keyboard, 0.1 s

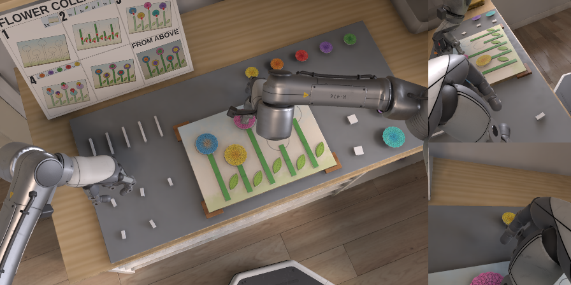R 79 1045 454, -28 96 6, 22 0 97, 41, tips 13 12 129, 16 90 131, 7 47 80, -11 44 71. L -220 939 186, 12 96 -26, -91 0 -41, 9, tips 17 -33 122, 18 -69 124, 7 -47 80, -11 -43 71. Base. Camera 1089, 0 95 31, 100 0 0

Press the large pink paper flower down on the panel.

R> x2
